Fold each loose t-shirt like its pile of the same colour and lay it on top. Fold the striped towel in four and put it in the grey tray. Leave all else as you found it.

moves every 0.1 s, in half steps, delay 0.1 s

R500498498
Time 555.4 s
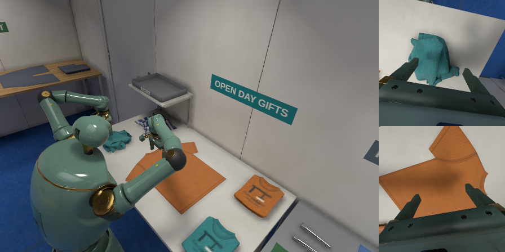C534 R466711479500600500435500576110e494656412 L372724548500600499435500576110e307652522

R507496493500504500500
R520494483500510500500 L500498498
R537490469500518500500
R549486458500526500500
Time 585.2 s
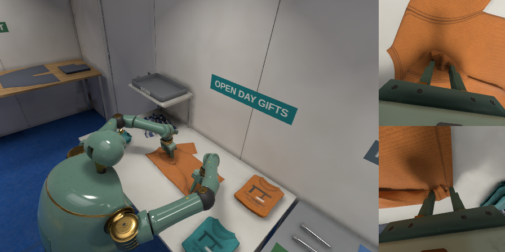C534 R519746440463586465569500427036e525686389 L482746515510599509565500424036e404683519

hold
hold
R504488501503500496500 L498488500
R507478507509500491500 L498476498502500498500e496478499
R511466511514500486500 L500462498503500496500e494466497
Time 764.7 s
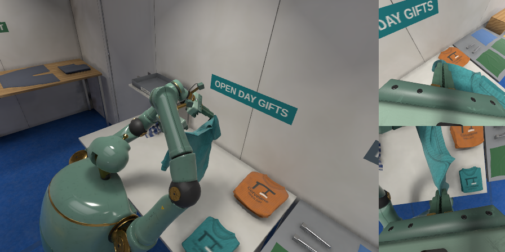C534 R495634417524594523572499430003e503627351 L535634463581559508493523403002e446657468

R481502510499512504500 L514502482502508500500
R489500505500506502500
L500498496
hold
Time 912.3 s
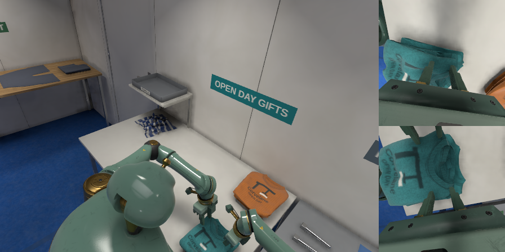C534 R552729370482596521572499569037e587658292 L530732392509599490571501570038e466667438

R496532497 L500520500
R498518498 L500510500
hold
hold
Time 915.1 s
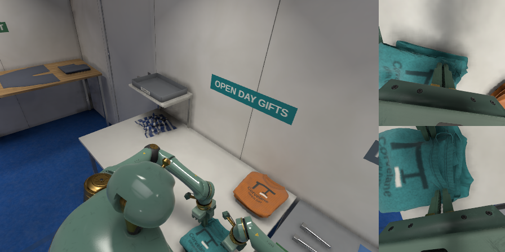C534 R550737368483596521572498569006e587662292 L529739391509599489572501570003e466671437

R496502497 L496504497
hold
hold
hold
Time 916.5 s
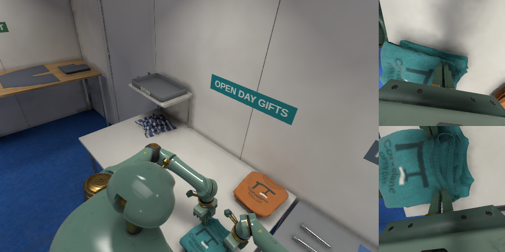C534 R551734368477596516570505571006e587661293 L530737392503599485572508569002e467670437

R516498516493498509500 L516498516493502507500
R518500518495498507500 L516498518493502507500
R516500514497498504500 L514500516
R511500511497498504500 L512500513499500504500
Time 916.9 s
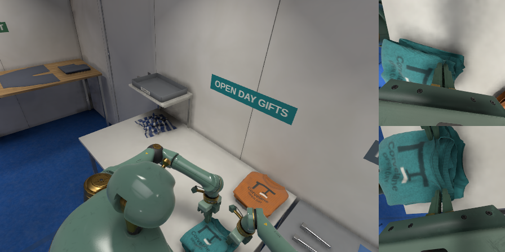C534 R555734372471595511568513572005e586661297 L533737395497598480572516567002e470670435

L505498505498500502500
hold
hold
L500500500
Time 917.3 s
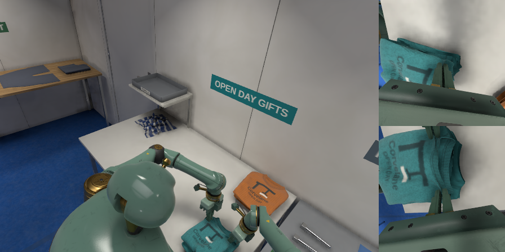C534 R556734373468594509567516572005e585662299 L535737397495598478572518567002e471670434

hold
hold
hold
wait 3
R502504502505502493500 L500502500505498493500
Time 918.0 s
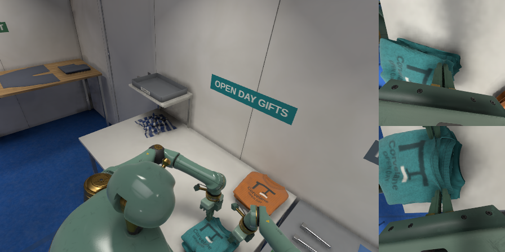C534 R556734373469595509567516572005e585662299 L535737397495598478572518567002e471670434

R504508503510506487500 L500506500511496489500
R507508505512506484500 L498508498512496486500
R507508505512506486500 L498508500510498487500
R504506503509504491500 L500504500507498491500
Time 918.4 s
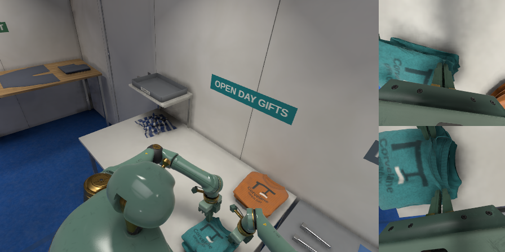C534 R557735374477596516571505571005e586662297 L535738397504599485572508569002e469670435

hold
L500500500
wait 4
L500502502
hold
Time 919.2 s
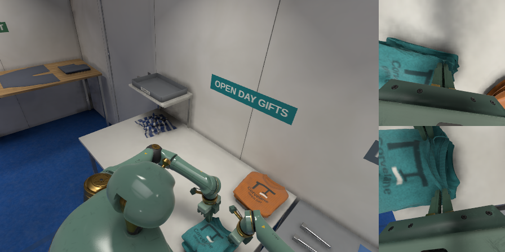C534 R557736374480596519572501570005e586662296 L535738397506599487571505570002e468671436

L500500500
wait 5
R500500500 L500502500
hold
R500498500500500500506 L500500500500500500515
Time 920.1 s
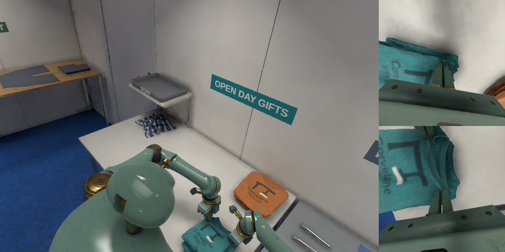C534 R557736374480596519572501570005e586662296 L535739397506599487571505570002e468671436

R502498502 L502500502500500500507
R504500503500500500507 L504500503
R504500503 L504500503500500500497
R504500503500500500506 L504500503500500500513
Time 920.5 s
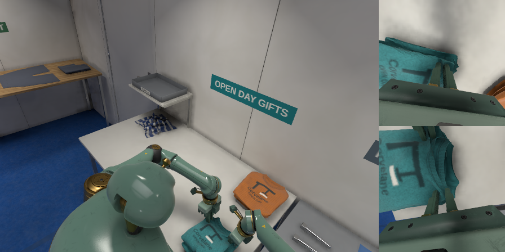C534 R558736375480596519571501570017e586662296 L536739397506599487571505570008e468671436

R505500505 L504500503
R505500505500500500505 L505500505500500500507
R504500503 L507500505
R504500503 L506502503
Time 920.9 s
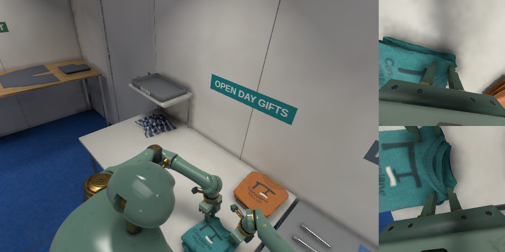C534 R559736376480596519572501570028e586662297 L537739398506599487571505570028e469671435

hold
R502500502 L500500502500500500497
L500498500502500500496
hold
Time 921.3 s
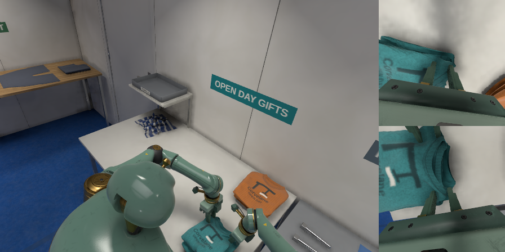C534 R560736376480596519571501570028e585662298 L537739399506599487572505570026e470671435

L500500500500500500503
hold
hold
hold
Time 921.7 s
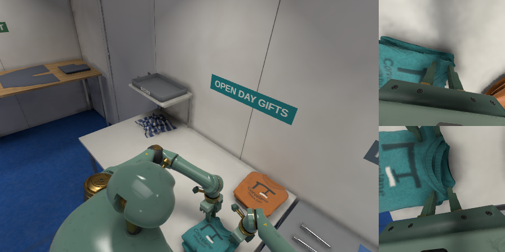C534 R560736376480596519571501570028e585662298 L538739399506599487572505570028e470671435

R502486500502500498504 L500488500502500498500
R504472503501500496500 L502474502501500496500
R507460507503502496500 L507460505503500494506
R509454511503504494500 L511452511505502493504
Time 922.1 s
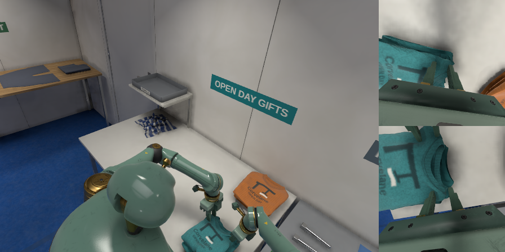C534 R561732377481596520572499570032e586660297 L538735399508599488572503570030e469670436

R518450512503510490500 L514448516509508493500
R524448517503516488500 L517448522513512490500
R529450521504516487500 L520448530515512490500
R533452522504516487505 L521450536515512490500
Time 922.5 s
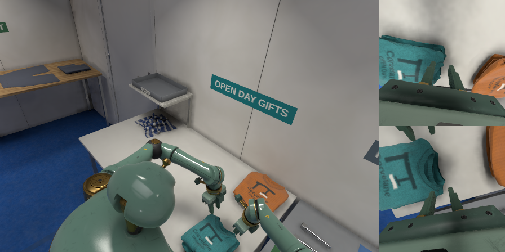C534 R565722380490597523577492563032e586654297 L542725403514599495576493565032e469664437

R537456526502518486500 L523452541515512490500
R542458527502518486500 L524454547515512488504
R544464527503516488500 L524460549513512490500
R541470525503516490500 L524466547513510490500
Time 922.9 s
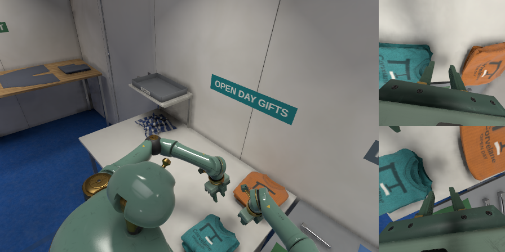C534 R574713386503597526583483553037e585647300 L547715413521598503580480557036e468659438

R535478522503512490500 L521474540511508493500
R527484519503508492500 L516482530507506495500
R515490510 L508490515
R504496501500502498500 L502496504502500498500
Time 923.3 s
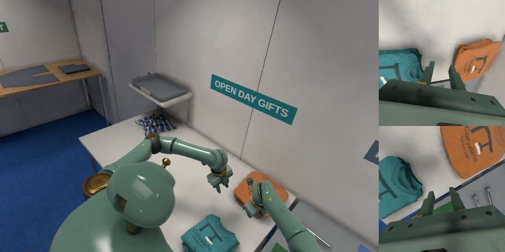C534 R581709390511596527586477546037e583645304 L551710421526596508582473550036e468657438

hold
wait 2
R500500500
hold
L500498500
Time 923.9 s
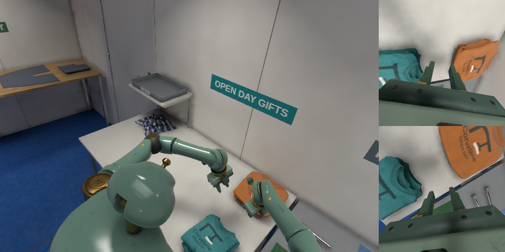C534 R581709390512596527586477545037e583644304 L551710421527596509582473550036e468657438

R498496498e504502498 L500496500e500502504
Re506506497 Le501506506
Re506510497 L498498498e501510508
Re506510499 Le501510508
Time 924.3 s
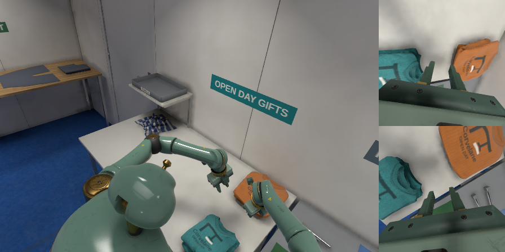C534 R581709390512596527586477546037e583645304 L551710421527596509582473551036e468658439

Re508512499 Le503512510
R500496500e508514499 Le503514510
Re510516499 Le505516509
Re510518499 Le505516511
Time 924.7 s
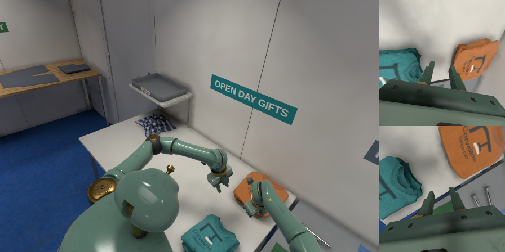C534 R581708390512596527586477546037e585648304 L551710421527596509582473551036e469661441

Re510520499 L498498498e505518511
R498496500e510518499 Le505516509
Re508516501 Le505514509
R498498498500500500500e508518501 Le505514509
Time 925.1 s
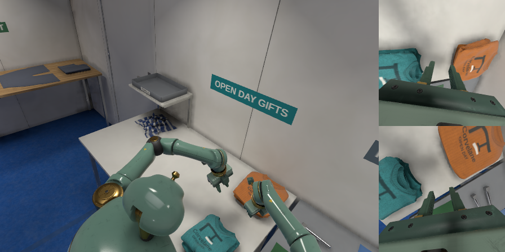C534 R581708390512596527586477546037e587652304 L551710421527596509582473551036e470664443

Re508518501 L498500500e505514509
R500498500e508518501 Le505516509
Re508520503 Le507516509
R498500500e508522503 Le507516509
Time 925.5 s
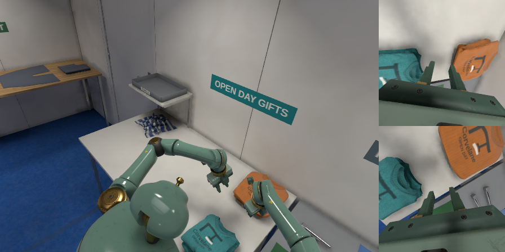C534 R581708390512596527586476546037e589656304 L551710421527596509582473551036e471668445

Re508522503 L498500498e507518509
Re506518503 L498500498500502500500e507514507
R500500498e506514501 Le505510505
Re504510500 L500500500
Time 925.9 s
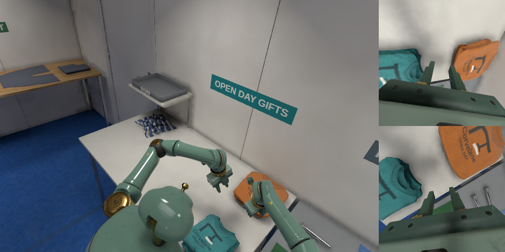C534 R581708390512596527586476546037e591660305 L551710421527596509582473550036e473671447

hold
R498502500e502506502 L500502498e504506501
R498502500
hold
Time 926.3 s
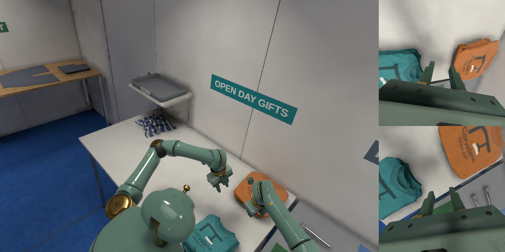C534 R581708390512596527586476545037e591662305 L551709421527596509582472550036e473672447

hold
hold
hold
R507510507498496502500 L509508505498498502504
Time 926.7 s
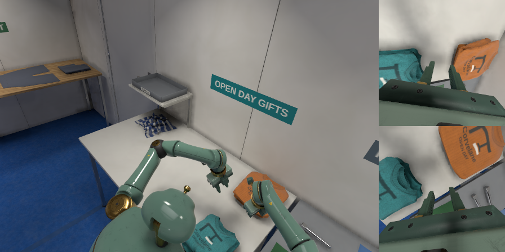C534 R581708390512596527586477546037e591662305 L551710421527596509582473550036e473672447

R514518514497494504503 L517516510495494505500
R525530525495490507500 L532530518491492507500
R532542532493486509503 L543538525489490507500
R535546536493484511500 L548540526487488508500
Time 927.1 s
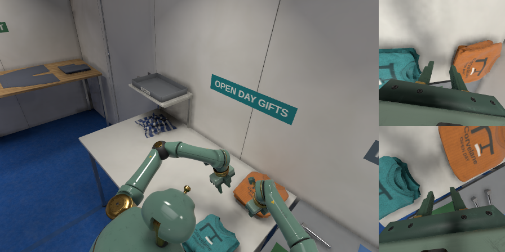C534 R584712393508597525584480550040e591665308 L555713423523597506581477554040e477675446

R537546538493484511500 L548540526485486508505
R537544536493484509500 L547540524487486508500
R532542534495484509504 L545540525487488508500
R526534527497486506500 L537532520491490507500
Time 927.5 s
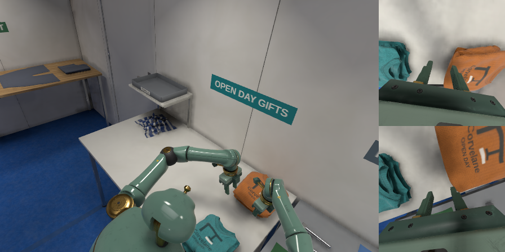C534 R592722402497598519579490561043e590671318 L566722429516599498577489563045e486680442

R519524520497492504500 L526522513495494505500
R509510509 L513508506
L502502502498498498504
hold
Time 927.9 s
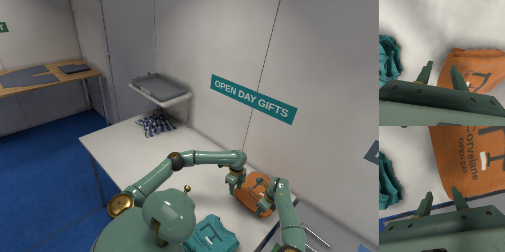C534 R596728406492598516575495566047e587676326 L571728432512599493574495567045e493683438

hold
L500498500502500500497
R500498500500498500500
hold
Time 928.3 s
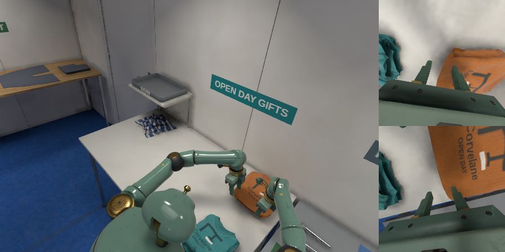C534 R596728406492598517575495566047e587676325 L572728432513599493573495568045e493683438

hold
R498500498
hold
hold
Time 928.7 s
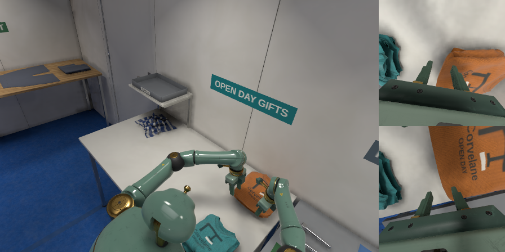C534 R596728406492598516574495567047e587676326 L572728432513599493573495568046e493683438

hold
hold
L498498498
L498496498
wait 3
R500508500 L504510501
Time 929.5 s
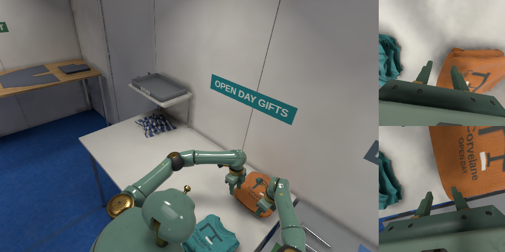C534 R596728406492598516574495567047e587676326 L571727432513599493573495568046e493683438

R502520502500500498500 L511522505
R502526504 L513528508
R500522504 L511526507498500500500
R500512500 L504514503
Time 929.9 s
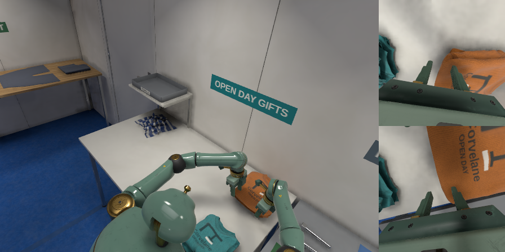C534 R597732407493598516574494567047e587678326 L574732434513599493573495568046e494686437

hold
L500498498
hold
hold
hold
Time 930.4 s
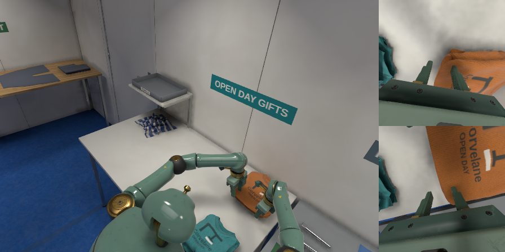C534 R597733407493598516574494567047e587679326 L574733434513599492573496568046e495687437

R498502500 L498502498
R498506500 L500508500
R498510500 L500510500
R500510500 L500510498
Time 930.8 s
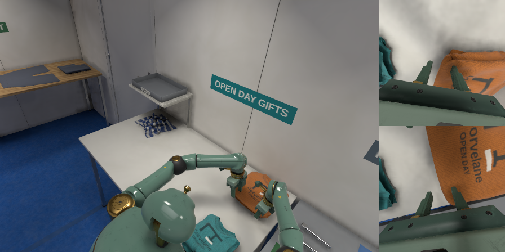C534 R597734407493598516574494567047e587679326 L574735434513599492573496568046e495688437

R498510498 L498508498502500500500
R498508500 L498508498
R498508500 L500510500
R498510500 L500510500
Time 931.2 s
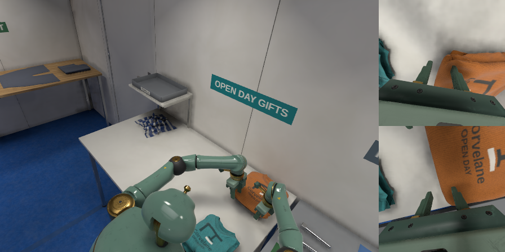C534 R597736407493598516574494567047e587680327 L574737434513599493573495568046e495689437

R500510500502502500500 L500510498
R500510498 L500510498
R500498498500500500500 L500496500
hold
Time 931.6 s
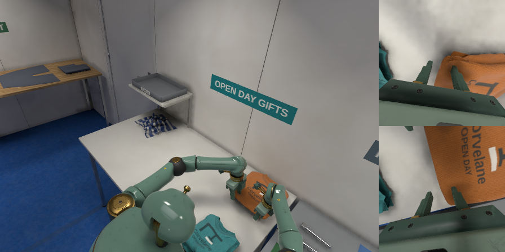C534 R597737407493598518575493566047e588681326 L574739434513599493573495568046e495690437

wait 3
R498500500
hold
hold
R500502498 L498502500
hold
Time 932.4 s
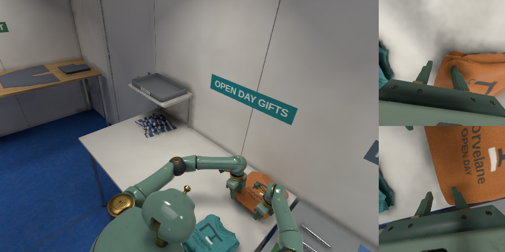C534 R597737407493598517575494566047e588681326 L574738434513599493573495568046e495690437

L500504500
L500504500
L500504498
R498504500
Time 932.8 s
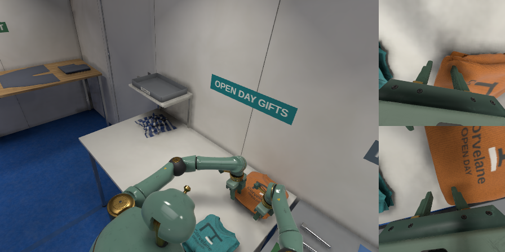C534 R597737407493598517575493566047e588681326 L574739434513599493573495568046e495690437

hold
R500502500 L500502500
L500504500
hold
hold
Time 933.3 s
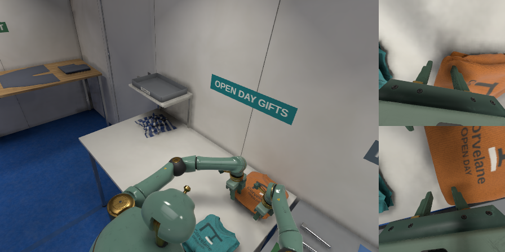C534 R597737407493598517575493566046e588681326 L574739434513599493573495568046e495690437

R500504498500500500500 L498502500500500500500
R500506500507502491500 L500506500507498491500
R500508502514504482500 L502508500514496482500
R500510500518504480500 L500508500518496480500
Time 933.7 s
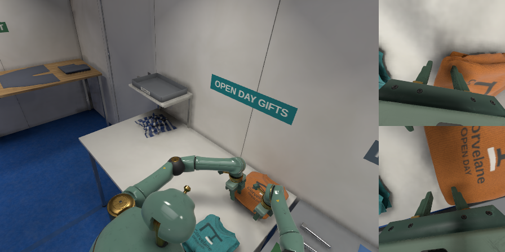C534 R597738407498598521575488565046e589681325 L574740434518598497572489568046e494691438

R502510500518504480500 L500508502519496477500
R502510502517506478500 L502508502519496477500
R500508502518506480500 L500508500516496480500
R500506500511502489500 L500506500510498487500
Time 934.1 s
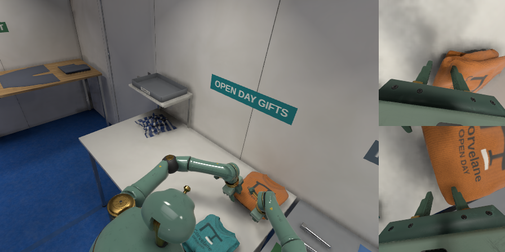C534 R597739407515593533574467559046e592681317 L575741434533594511567468567046e487693443

L500504500503500496500
R500502500500500500500
R500502500
hold
R500504500
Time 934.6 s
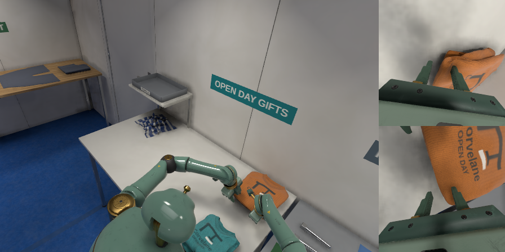C534 R597740407518591536573463558047e593681315 L575741434537592514566463566046e485694445

hold
R500504500 L500504500
R502504500500500500493 L500504500500500500493
R502504502 L500504502
R504502503498500500488 L502502502498500502493
L502502504498500502500
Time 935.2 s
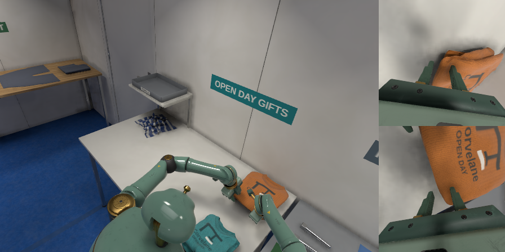C534 R597740408518591537572462558033e593681315 L575741434537592515565463566034e485694445

R502504502498500502493 L502504504498500502492
R504502503 L502504504
R504502503500500500493 L502504502500500500493
R504502503500500500500 L504504503
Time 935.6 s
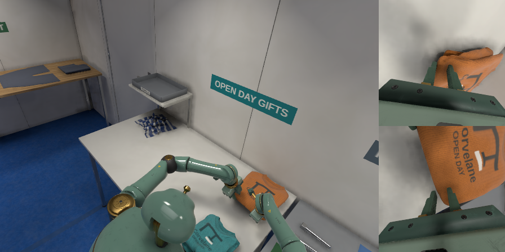C534 R598739408518591536573463558020e593681316 L576740435537592514565463566020e485694444

R504504503498500502493 L502506504498500502492
R504504503 L502504504
R504504503500500500495 L504506503498500502494
R507504505 L504504503
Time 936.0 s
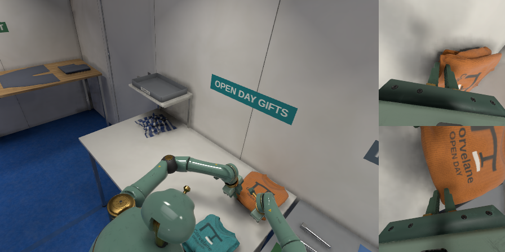C534 R599739409518592536573463558007e593681317 L576740436537592514565463566009e486693444

R507504505500500500495 L504504503500500500495
R504500503 L502504504500500500495
R504500503 L502506504
L502504504
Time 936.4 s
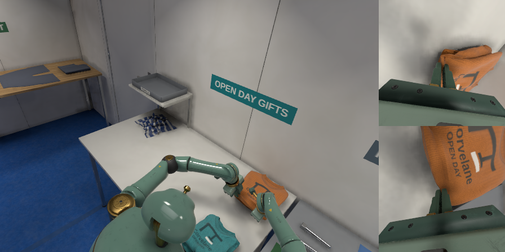C534 R600739410518591536572463558003e593682317 L577739436537592514565463566006e486693444

R502504502
L500506502
R500504500
hold
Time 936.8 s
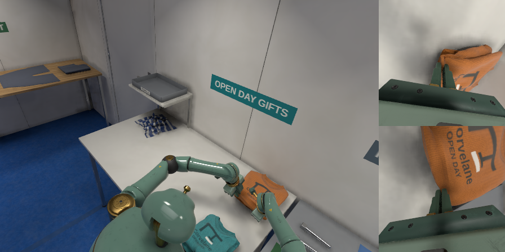C534 R600740410518591537572463558003e592682318 L578739437537592514565463566006e487693443

hold
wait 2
R500494502 L500500502
R500488502 L500494500
R500480502500502500500 L500484500
